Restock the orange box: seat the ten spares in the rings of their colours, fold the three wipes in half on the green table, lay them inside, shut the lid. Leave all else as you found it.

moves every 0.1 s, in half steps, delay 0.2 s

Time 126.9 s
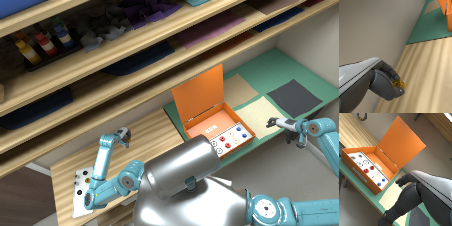C556 R606729356500600500444500583096t515488623i521606624m504606625e631690267 L405757379499600499485499401021t515473624i521437626m504435625e378731292

L607490514500528500500
L607490510500528500500
L607490504501528498500
L607492499501528498500e507482581
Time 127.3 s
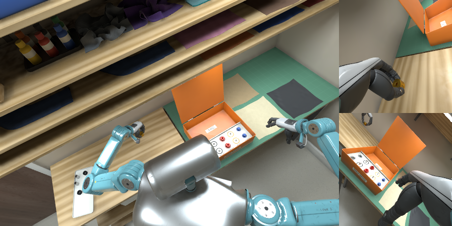C556 R606729356500600500444500583096t515488623i521606624m504606625e631690267 L427755383499600499465499406021t515473624i521437626m504435625e375726309

L608494497501528498500e519494583
L608494497499528497500
L607496495499524497500
L609498491499520497500
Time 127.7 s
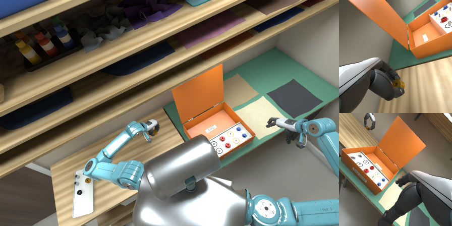C556 R606728356500600500444500583096t515488623i521606624m504606625e631690267 L446753383498600500449499414021t515473624i521437626m504435625e377724322

L609498482501516498500
L607498477501514498500
L605498472501512498500
L605500472501512498500
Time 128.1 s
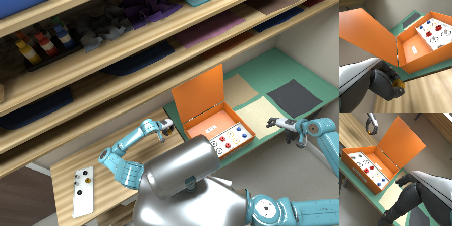C556 R606729356500600500444500583096t515488623i521606624m504606625e631690267 L468753381499600499437499422021t515473624i521437626m504435625e391732337

L604500473501512498500
L604498478500514500500
L606498488500512500500
L607500499499510497500
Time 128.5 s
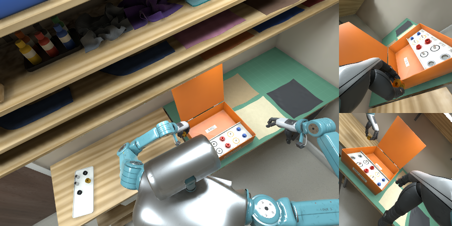C556 R606729356500600500444500583096t515488623i521606624m504606625e631690267 L493753375499600500430500429021t515473624i521437626m504435625e417742348

L607502510499508497500
L606504516500506500500
L605504522500504500500
L603506526501504498500e579474521
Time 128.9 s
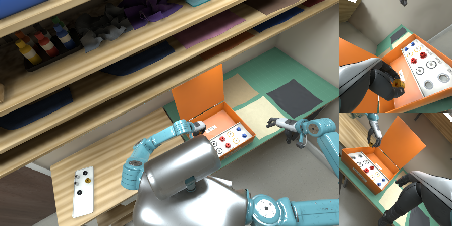C556 R606729356500600500444500583096t515488623i521606624m504606625e631690267 L516753375499600500425499434021t515473624i521437626m504435625e438742354

L602510528501504498500e576470517
L602514528e579472507
L603518522501502498500
L600524514501502498500e574472499
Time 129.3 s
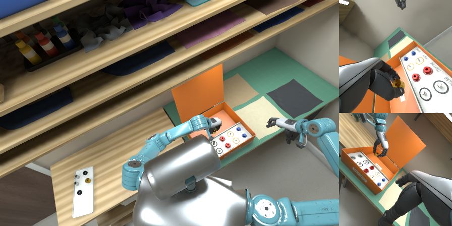C556 R606729356500600500444500583096t515488623i521606624m504606625e631690267 L538755380498600500423499436021t515473624i521437626m504435625e456736357

L581536507e554468504
L558544504e532470507
L531544504e509480509
L510540503e496492509
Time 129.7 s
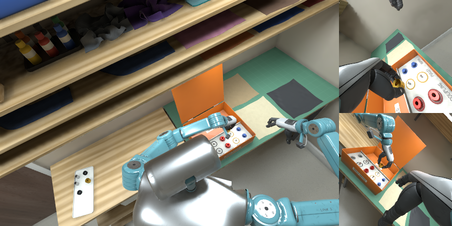C556 R606729356500600500444500583096t515488623i521606624m504606625e631690267 L557761383498600500422499437021t515473624i521437626m504435625e469729357

L499524502499500497500e490498506
L499508502
hold
hold
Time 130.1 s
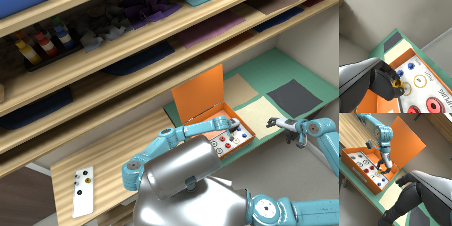C556 R606729356500600500444500583096t515488623i521606624m504606625e631690267 L559767383499600500422499437021t515473624i521437626m504435625e468728358

hold
L497502501t501480494
L497506501e496496505
L499508502e496492507
L499508502e496490507
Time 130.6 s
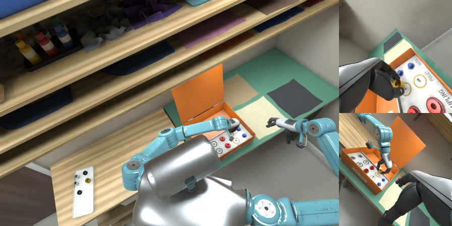C556 R606729356500600500444500583096t515488623i521606624m504606625e631690267 L559768383500600500422500437021t515473624i521437626m504435625e468728359

L500508500e497494505
L501508498
L500510500
L500510500
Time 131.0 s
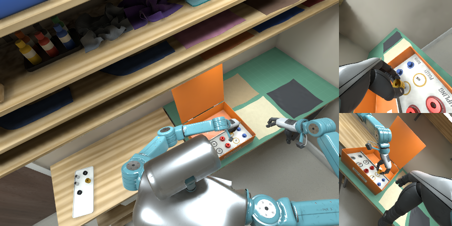C556 R606729356500600500444500583096t515488623i521606624m504606625e631690267 L559769383500600500422500437021t514473624i521437626m504435625e467727360

L500508500
L500508500
L500510500
L500510500
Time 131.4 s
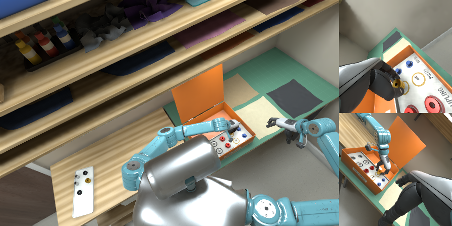C556 R606729356500600500444500583096t515488623i521606624m504606625e631690267 L559771383500600500422500437021t514473624i521437626m504435625e467727359

L500510500
L500510500
L500510500
L500508500
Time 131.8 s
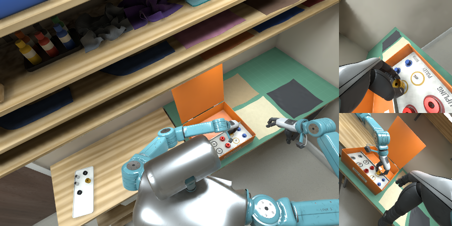C556 R606729356500600500444500583096t515488623i521606624m504606625e631690267 L559774383500600500422500437021t514473624i521437626m504435625e467728359

L500506500
hold
hold
Lt503480494
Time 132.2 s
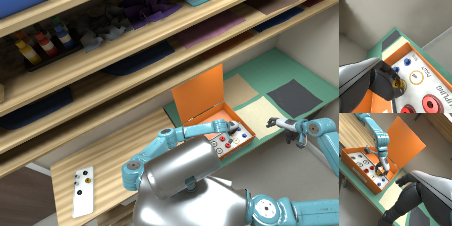C556 R606729356500600500444500583096t515488623i521606624m504606625e631690267 L559775383500600500422500437021t514473624i521437626m504435625e467729358

hold
Lt502485496i499511496m500505498
Lt500495499i500504499m500502499
Lt500501500i500499500m500499500
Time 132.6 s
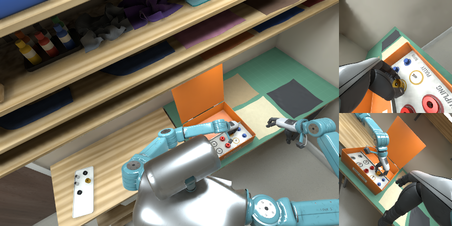C556 R606729356500600500444500583096t515488623i521606624m504606625e631690267 L559775383500600500422500437022t515473624i521437626m504435625e467729358

Lt500501500i500499500m500498500
Lt500501500i500498500m500498500
Lt500502500i500498500m500498500
Lt500505500i500493500m500495500
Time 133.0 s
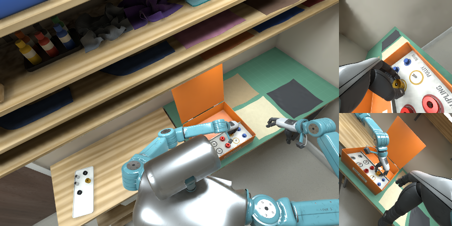C556 R606729356500600500444500583096t515488623i521606624m504606625e631690267 L559775383500600500422500437026t514475624i521435626m504434625e467729358

Lt500505500i500492500m500494500
Lt501503500i500494500
Li500498500
hold
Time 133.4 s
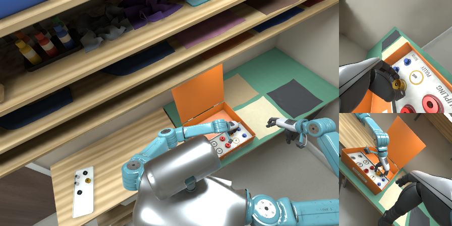C556 R606729356500600500444500583096t515488623i521606624m504606625e631690267 L559775383500600500422500437036t514480624i521428626m504428625e467729358

hold
L498478499t500503500i500497500m500497500
L494456499
L470436501t500502500
L444430501
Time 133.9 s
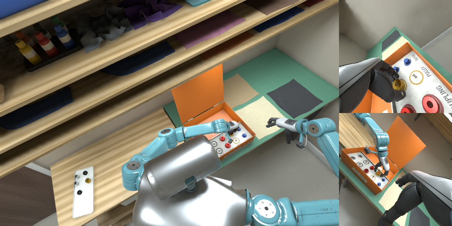C556 R606729356500600500444500583096t515488623i521606624m504606625e631690267 L559772383500600500422500437041t515481624i521425626m504425625e467727360

L418440500500496500500
L403458493500492500500e413498522
L396474485499486502500e411504514
L393480477499484502500e412508506
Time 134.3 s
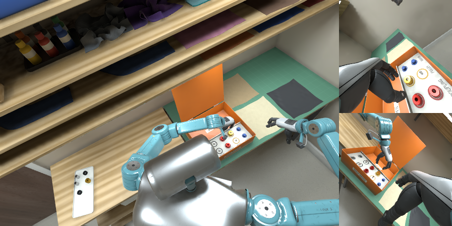C556 R606729356499600500444500583096t515488623i521606624m504606625e631690267 L546759383500600500423500436043t515482624i521424626m504424625e453726365

L393486472499482502500e412510497
L393488472499482502500e412508493
L392492474499482502500
L393496478499482502500
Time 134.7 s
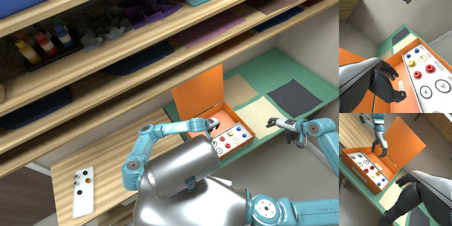C556 R606728356499600500444500583096t515488623i521606624m504606625e631690267 L524755378500600501431501427043t515482624i521424626m504424625e434728365

L393500492497478501500
L391502504497474501500
L391504518499472502500
L395506528499470502500e407472468
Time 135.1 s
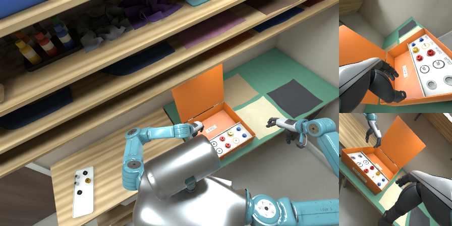C556 R606729356499600500444500583096t515488623i521606624m504606625e631690267 L502754375500600500442500418043t515482624i521424626m504424625e415728360

L397508537500472500500
L399508537500472500500
L397510537499472502500
L397510532499472502500
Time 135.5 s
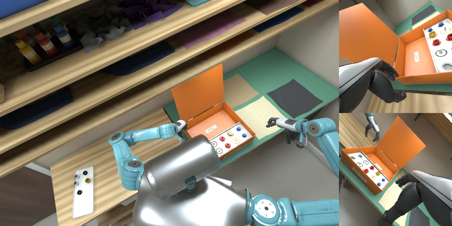C556 R606729356499600500444500583096t515488623i521606624m504606625e631690267 L480755381501600500460500408043t515482624i521424626m504424625e395721352

L396510522500470500500
L393508510502468501500
L393510501502468501500
L393510496500468500500
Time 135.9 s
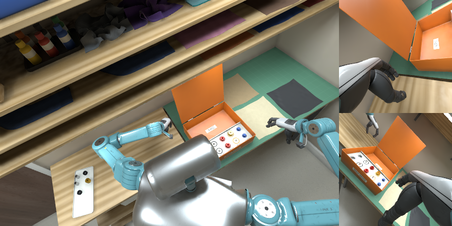C556 R606729356499600500444500583096t515488623i521606624m504606625e631690267 L458757387500600500481500402043t515482624i521424626m504424625e380710341

L393510492500468500500
L392512489499468502500
L393512486499468502500
L393512481500468500500e488408456
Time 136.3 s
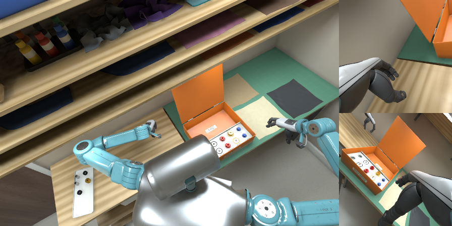C556 R606729356499600500444500583096t515488623i521606624m504606625e631690267 L438759386500600500501500400043t515482624i521424626m504424625e372696332

L394512475500468500500e492418454
L397512469500468500500e497428456
L400512462500468500500
L401512456499470502500
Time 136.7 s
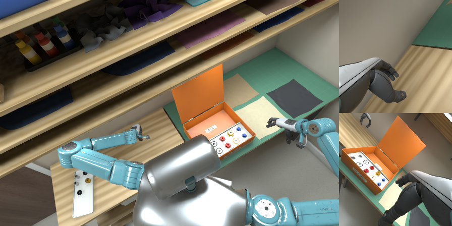C556 R606729356500600500444500583096t515488623i521606624m504606625e631690267 L413762381500600500527500404043t515482624i521424626m504424625e368673320

L499498502500500500500
hold
hold
hold
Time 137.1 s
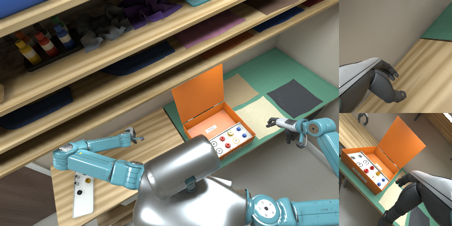C556 R606728356500600500444500583096t515488623i521606624m504606625e631690267 L408763379502600500533499405043t515482624i521424626m504424625e369672319

hold
L500500500500500500500
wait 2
L500504500500500500500
L500510500
L500516500
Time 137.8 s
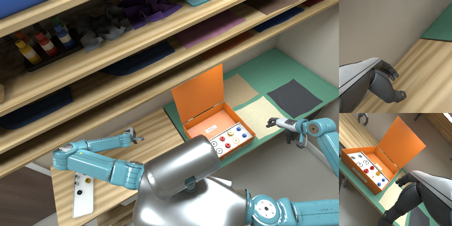C556 R606728356500600500444500583096t515488623i521606624m504606625e631690267 L408763379502600500532499405043t515482624i521424626m504424625e368672319

L503518499
hold
hold
hold
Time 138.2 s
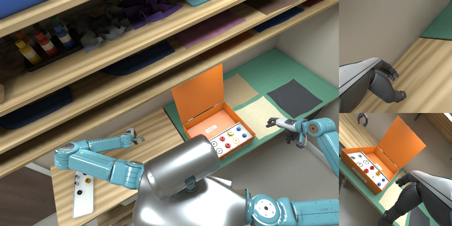C556 R606729356500600500444500583096t515488623i521606624m504606625e631690267 L409766379502600500532499405043t515482624i521424626m504424625e368675320

hold
L500500500
Le498512495
Le492516485
R500500500 Le491518482
Le494520486
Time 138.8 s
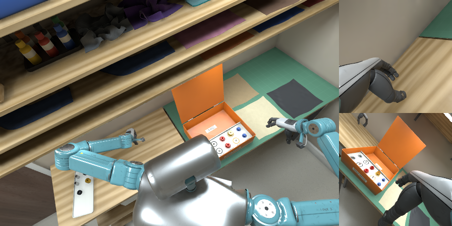C556 R606729356500600500444500583096t515488623i521606624m504606625e631690267 L409767379502600500532499405043t515482624i521424626m504424625e368675320

Le494520486
Le493520483
Le495520487
Le495518487
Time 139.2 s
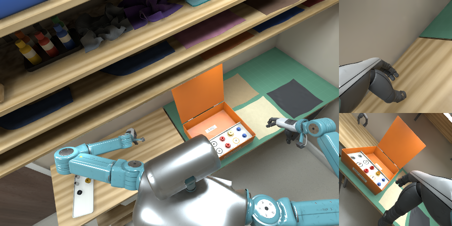C556 R606729356500600500444500583096t515488623i521606624m504606625e631690267 L409767379502600500532499405043t515482624i521424626m504424625e366681316

Le497522487
Le495520484
Le497520487
Le497520487
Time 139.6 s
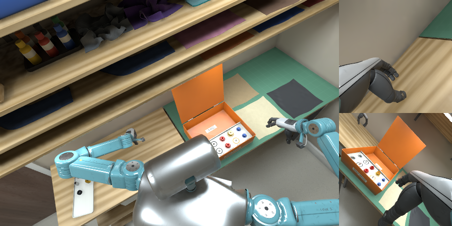C556 R606729356500600500444500583096t515488623i521606624m504606625e631690267 L409766379502600500532499405043t515482624i521424626m504424625e366685313

Le497520487
Le496524485
Le497528483
Re500502500 Le500530482
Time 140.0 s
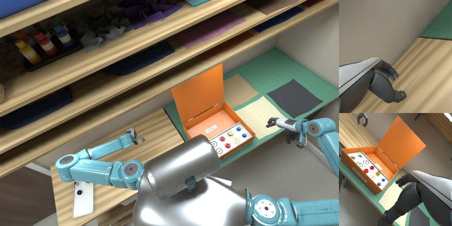C556 R606729356500600500444500583096t515488623i521606624m504606625e631690267 L409766379502600500532499405043t515482624i521424626m504424625e365688311

Le503532481
Le503534481
Le504538482
Le504542478
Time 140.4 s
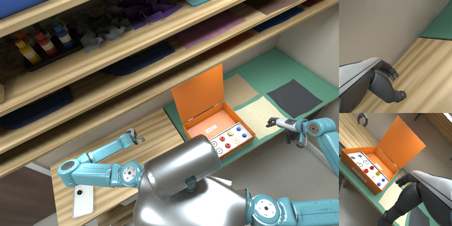C556 R606729356500600500444500583096t515488623i521606624m504606625e631690267 L409766379502600500532499405043t515482624i521424626m504424625e365696307

Le505544476
Le510550476
Le514556476
Le517560475
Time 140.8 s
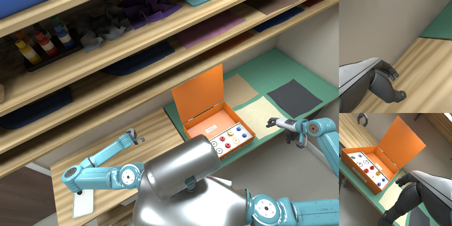C556 R606729356500600500444500583096t515488623i521606624m504606625e631690267 L409766379502600500532499405043t515482624i521424626m504424625e367705302

hold
hold
hold
hold
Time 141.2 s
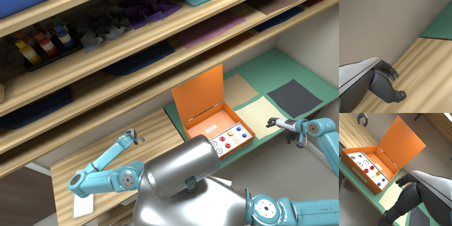C556 R606729356500600500444500583096t515488623i521606624m504606625e631690267 L409766379502600500532499405043t515482624i521424626m504424625e369713299

hold
L497498501
L493496501501500503500
L487492503502500505500
L485488504501500507500e496488503
L482486505500502509500e493478505
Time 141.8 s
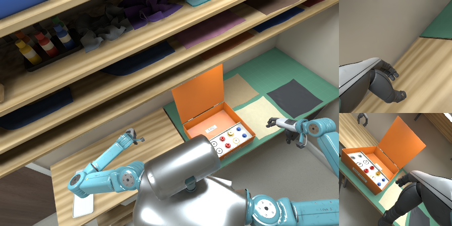C556 R606729356500600500444500583096t515488623i521606624m504606625e631690267 L407766379500600500532500405043t515482624i521424626m504424625e369713298

L477484506501502512500e492474507
L475480510503502513500e490470506
L477476511502504514500e491470509
L478472514502506514500e491462513
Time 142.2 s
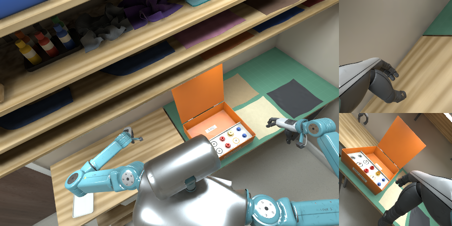C556 R606729356500600500444500583096t515488623i521606624m504606625e631690267 L402762381493600501531504405043t515482624i521424626m504424625e367708300

L479470516503506517500e492464516
L482468518503508517500e493462519
L489466522503510517500e495462524
L497466525503512517500e495460529
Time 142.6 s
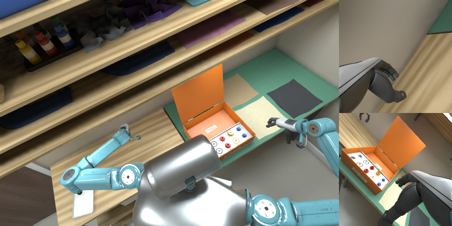C556 R606729356500600500444500583096t515488623i521606624m504606625e631690267 L398757384483598503527508404043t515482624i521424626m504424625e366702302

L502464528505512518500e497462534
L512466530504514515500e499466538
Re501496498 L524468534504518515500e504468542
Re501498498 L532472534503520513500e507470546
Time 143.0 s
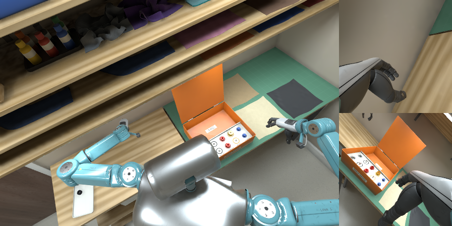C556 R606729356500600500444500583096t515488623i521606624m504606625e631690267 L397749389472596508517513402043t515482624i521424626m504424625e365694308

L542480532502520510500e509482545
Re501498498 L554482531503520508500e511486550
L562488528503522504500e513494551
L568494525502522501500e514504549
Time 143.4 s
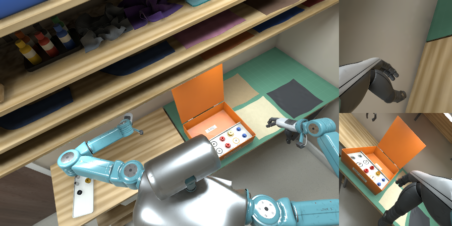C556 R606729356500600500444500583096t515488623i521606624m504606625e631689267 L406743397465592515500516401043t515482624i521424626m504424625e367688320

L572498522501522498500
L577504516500522496500
L579506512500520491500
L577510507499516488500e521522539
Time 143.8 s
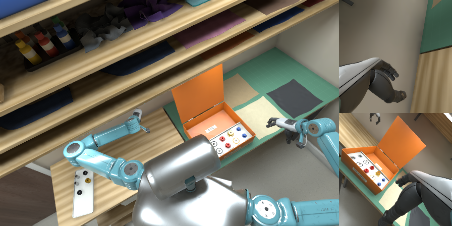C556 R606729356500600500444500583096t515488623i521606624m504606625e631689267 L419743401468592520486516402043t515482624i521424626m504424625e369689328

L572512502496514485500e520534532
L568516498495512482500e518568518
L559516493495508482500e514576507
L552520490495504478500e517586497
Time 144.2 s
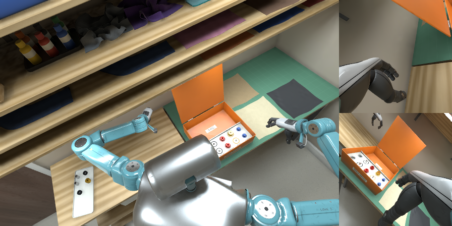C556 R606729356500600500444500583096t515488623i521606624m504606625e631689267 L437745403479595522475516404043t515482624i521424626m504424625e374696337

L543522490494500477500e512580488
L524518492493496479500e511562483
L512518490494492479500e509558473
L498522490494490479500e505558462
